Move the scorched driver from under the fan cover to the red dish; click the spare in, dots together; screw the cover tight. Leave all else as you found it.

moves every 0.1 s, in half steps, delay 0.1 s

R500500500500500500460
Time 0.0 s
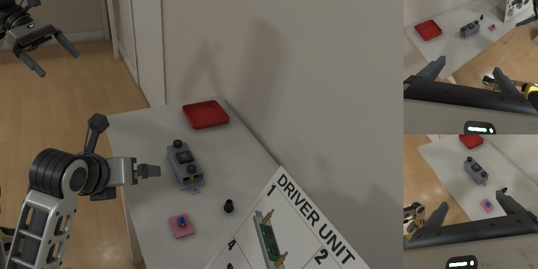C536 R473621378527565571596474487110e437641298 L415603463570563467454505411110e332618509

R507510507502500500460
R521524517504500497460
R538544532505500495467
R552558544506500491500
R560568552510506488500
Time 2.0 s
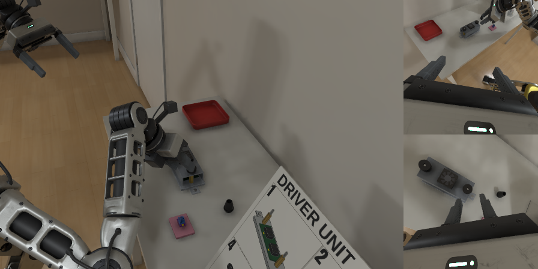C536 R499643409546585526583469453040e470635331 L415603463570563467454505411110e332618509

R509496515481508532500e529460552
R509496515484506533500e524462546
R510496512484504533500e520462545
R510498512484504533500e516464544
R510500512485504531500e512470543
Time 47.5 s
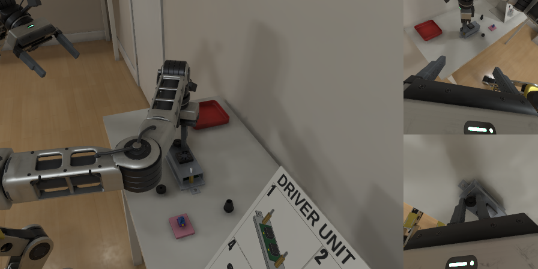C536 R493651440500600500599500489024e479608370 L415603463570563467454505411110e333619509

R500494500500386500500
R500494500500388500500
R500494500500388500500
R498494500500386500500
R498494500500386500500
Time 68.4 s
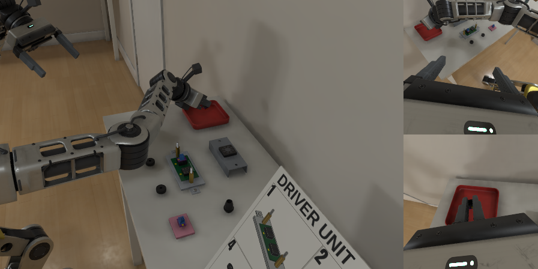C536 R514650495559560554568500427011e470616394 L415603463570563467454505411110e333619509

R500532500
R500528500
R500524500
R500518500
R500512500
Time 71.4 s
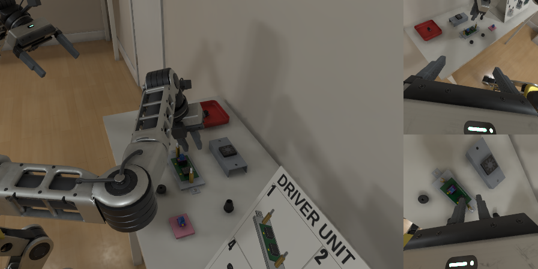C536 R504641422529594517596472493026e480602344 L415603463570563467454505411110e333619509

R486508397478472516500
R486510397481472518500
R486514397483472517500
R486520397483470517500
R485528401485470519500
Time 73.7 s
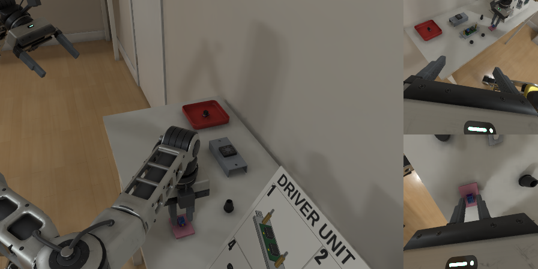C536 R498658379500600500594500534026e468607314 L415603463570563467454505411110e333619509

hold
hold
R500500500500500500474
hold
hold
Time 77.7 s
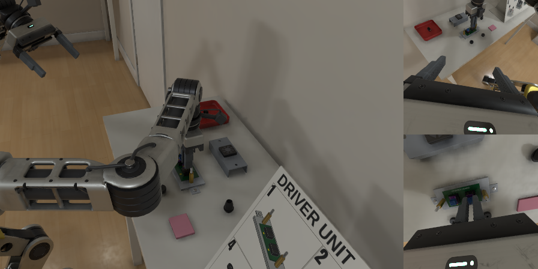C536 R500654422500600500537500407011e481604353 L415603463570563467454505411110e333619509

R498508500
R498510498
R500510498
R500512500
R500518500
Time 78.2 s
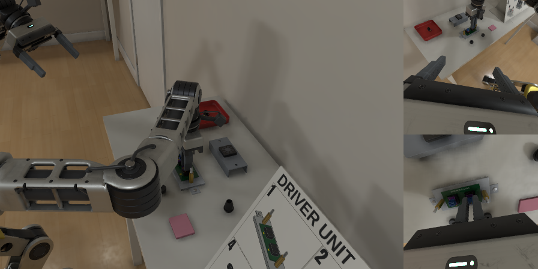C536 R500655422500600500537500407011e481604353 L415603463570563467454505411110e333619509

R500522500
R500526500
hold
R498516500
R498506500
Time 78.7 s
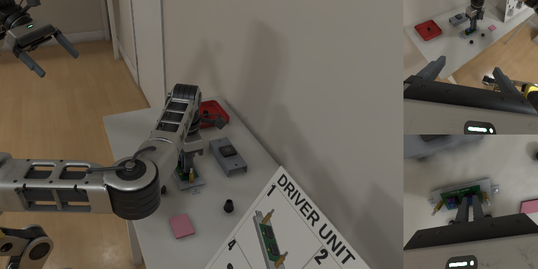C536 R500657422501600501537500407011e481605352 L415603462570563467454505411110e333619509

R498498500
R498496500
hold
hold
R498496500500500500512
hold
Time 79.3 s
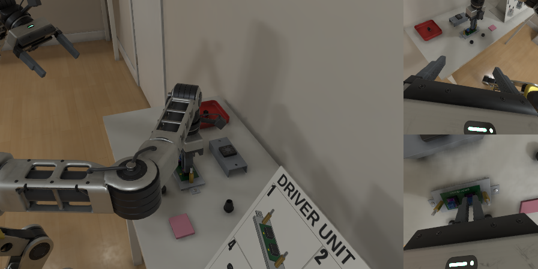C536 R500657422500600500537500407011e481605352 L415603463570563467454505411110e333619509

hold
hold
R502488500
R500468500
R500454500
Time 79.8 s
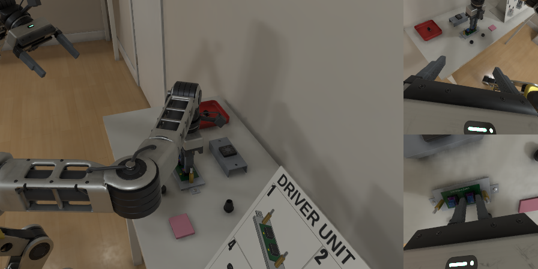C536 R500655422500600500537500407023e481604352 L415603463570563467454505411110e333619509

R500450500
R500460500
R500480500
R500496500
hold
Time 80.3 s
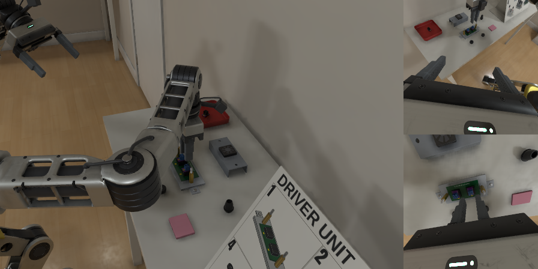C536 R500645422500600500537500407023e480601353 L415603463570563467454505411110e333619509

hold
R512500508503500491533
R525500516507500483500
R532498521512500474500
R536498522513500469500
R541496523513500467500
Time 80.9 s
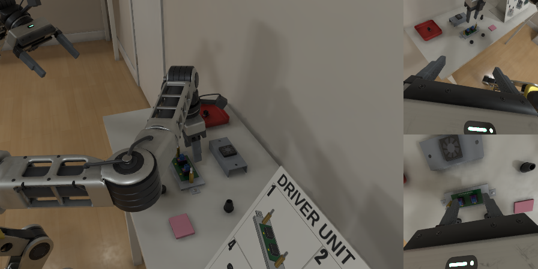C536 R505645425515599506537500407056e480601353 L415603463570563467454505411110e333619509

R541496523513500467500
R541498523513500467500
R541498523513500467500
R541498523513500467500e499498496
R539496524515500469500
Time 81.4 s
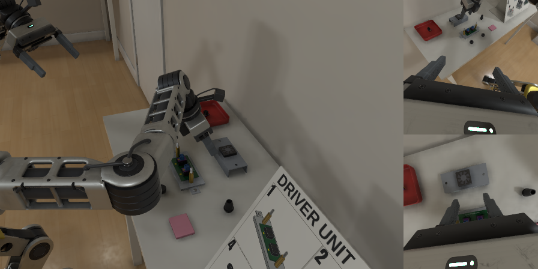C536 R516644432543589516537499407056e480602352 L415603463570563467454505411110e333619509

R539496524515500469500
R539500524513500467500
R539502524513500467500
R537506524513500469500
R529512517512500474500
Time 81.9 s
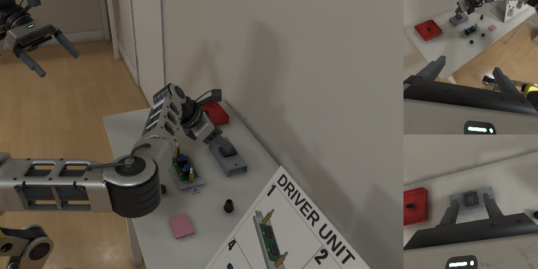C536 R526644438567570526537500407056e481603352 L415603463570563467454505411110e333619509

R518518511509498480500
R509514505504498489500
hold
hold
hold
R500512500
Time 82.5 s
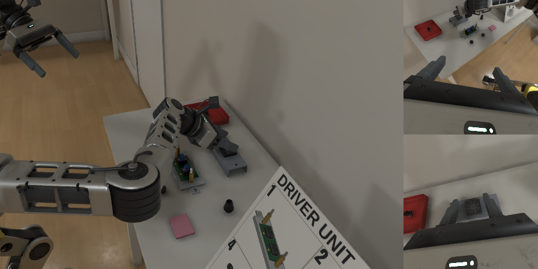C536 R530647440574560530537500407056e481607352 L415603463570563467454505411110e333619509

R500526500
R500532500
R500528500
R500516500
R500506500
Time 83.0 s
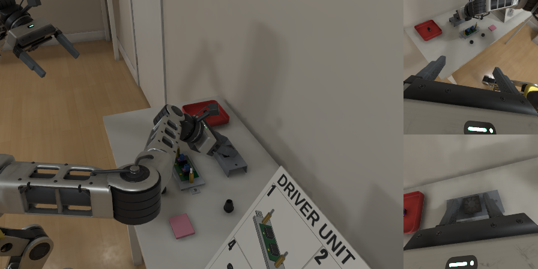C536 R530653440574560530537500407056e481609353 L415603463570563467454505411110e333619509

hold
hold
R500500500500500500460
R500500500500500500460
R500500500500500500461
hold
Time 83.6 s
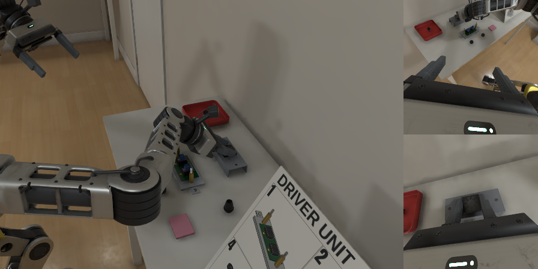C536 R530654440574560530537500407039e481610353 L415603463570563467454505411110e333619509

R500488500
R500470500
R491448495
R474430490e500468486 Le498500500
R454426482e498466476
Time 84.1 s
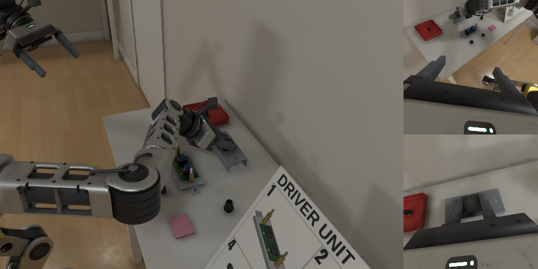C536 R529646439574560530537500407039e481608352 L415603463570563467454505411110e333619509

R434438473e497476470
R421462467e496486468
R413482465e496490474
R415508466
R425534468
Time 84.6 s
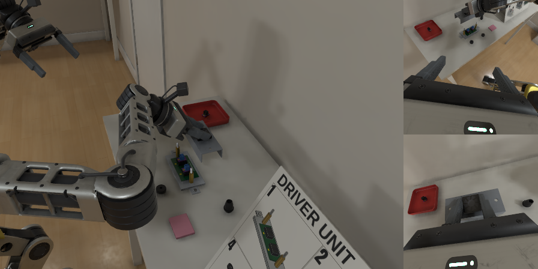C536 R509634432574560530538500407039e480602345 L415603463570563467454505411110e333619509

R448546479
R474546490
R491534497
hold
R500504500
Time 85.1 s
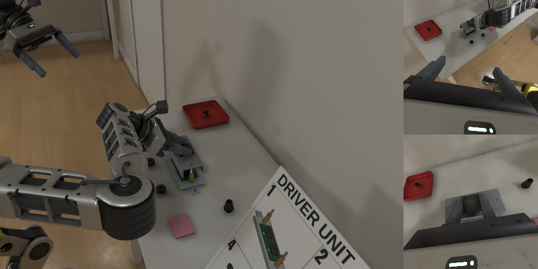C536 R500644428574560530537500407039e480605343 L415603463570563467454505411110e333619509

hold
hold
R500504500
R500508500
R500512500
R498512500
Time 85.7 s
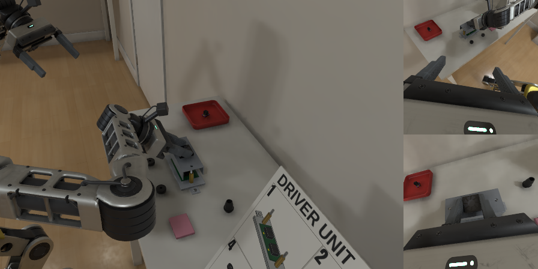C536 R500645428574560530537500407039e480606343 L415603463570563467454505411110e333619509

R498514500
R500516500
R500516500
R500514500
R500508500
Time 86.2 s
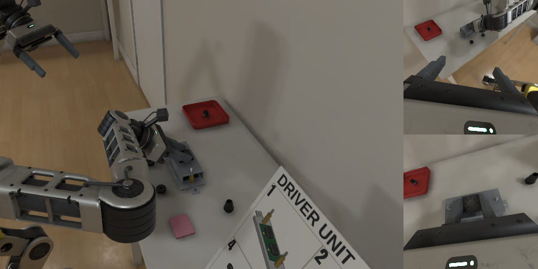C536 R500649428574560530537500407039e480608343 L415603463570563467454505411110e333619509

hold
hold
R500502500500502500515
hold
hold
hold
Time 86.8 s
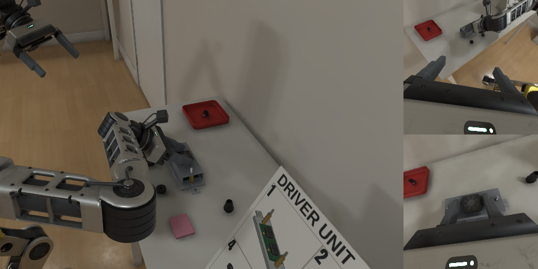C536 R500650428575560529537500407054e480608344 L415603463570563467454505411110e333619509

R500490498498498502500
R498472498497496505500e499480496
R495464493490494510500
R487472482480490516500
R481484473476488523500
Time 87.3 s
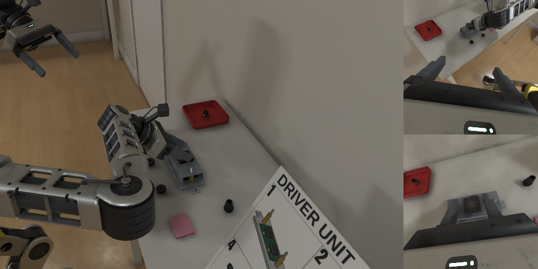C536 R499646427571564529539498408054e479605342 L415603463570563467454505411110e333618509

R478490469476486525500
R478496467476484525500
R476502468476482525500
R476506468476482527500
R478508469478482526500
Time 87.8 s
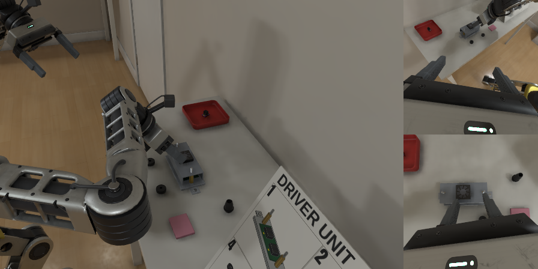C536 R493643419552583521553488416054e478601337 L415603463570563467454505411110e333619509

R478512469480482526500
R478514469480482526500
R479518471480480526500
R481522473482480527500
R484528476485480529500
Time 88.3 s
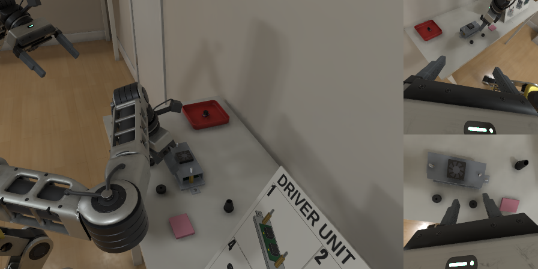C536 R487647411528595511570488429054e477601334 L415603463570563467454505411110e333619509

R486532480485480529500
R489532486486482525500
R495532493489486520500
R497526496494490513500
R500512500497496507500
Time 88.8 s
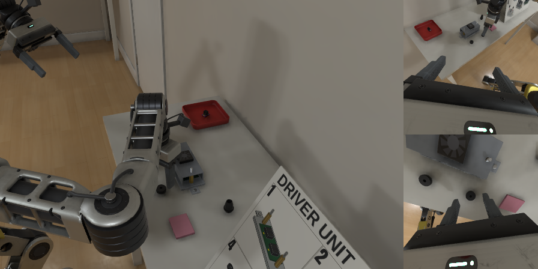C536 R484655407503600501582498443054e477603334 L415603463570563467454505411110e333619509

R500502500
hold
R500500500
R500506500500494500485
R500518500500484500500
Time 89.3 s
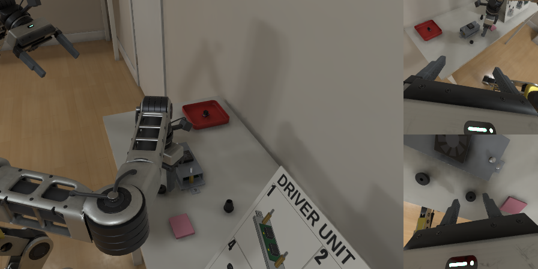C536 R484656407500600500584500445054e478604335 L415603463570563467454505411110e333619509

R500526500500478500500
R500528500500478500500
R500522500500482500500
hold
hold
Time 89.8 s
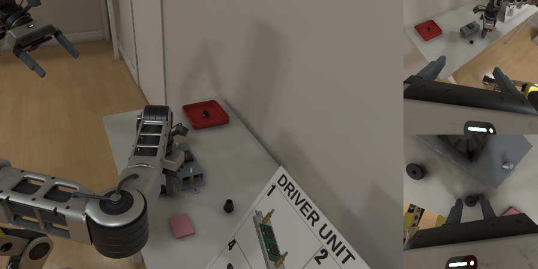C536 R484662407500600500592500460039e478606335 L415603463570563467454505411110e333619509

hold
R500500500500500500461
hold
hold
hold
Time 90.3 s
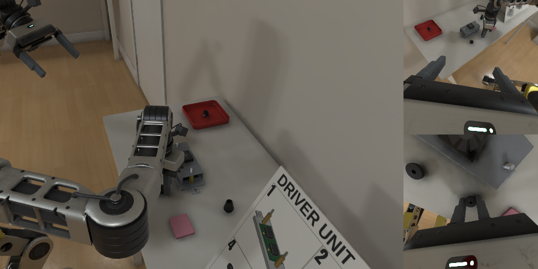C536 R484662407500600500592500461024e478606335 L415603463570563467454505411110e333619509

R500496500500494500500
R500486500500484500500e498490498
R502476502502476500500e500486500 Le500500502
R504466501500468500500
R509462503500464500500
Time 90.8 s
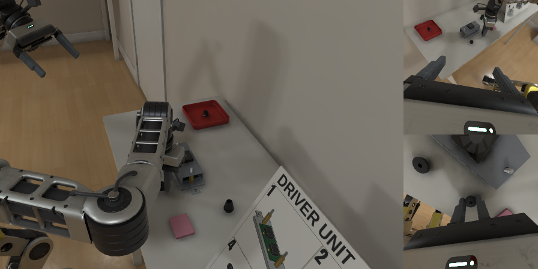C536 R484659407500600500596500473024e478604335 L415603463570563467454505411110e333619509

R516460507500464500500
R522466508500466500500
R526470512500466500500
R528474511500464500500
R531476515500464500500
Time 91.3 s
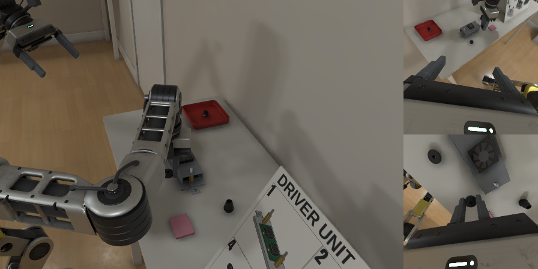C536 R490650409500600500600500506024e478601337 L415603463570563467454505411110e333618509

R535480514500464498500
R537486514500464498500
R537490514500464500500
R537494516500464500500
R533500515500468500500
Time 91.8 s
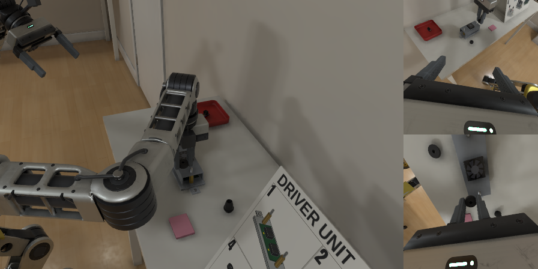C536 R499645413500600500592500539024e479600343 L415603463570563467454505411110e333619509

R522508510500472498500
R511510504500480498500
R504506501500490500500
hold
hold
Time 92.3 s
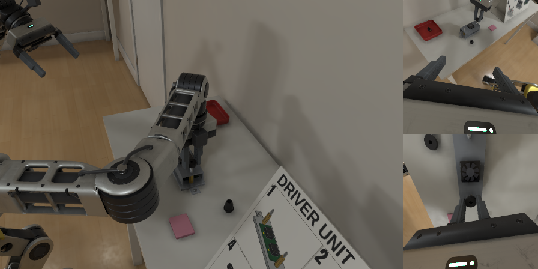C536 R503647414500600500583500555024e480601347 L415603463570563467454505411110e333619509

hold
R500504500500484500500
R500508500500470500500
R498510500500464500500e499498496
R498510500500462500500
R500510500500462500500
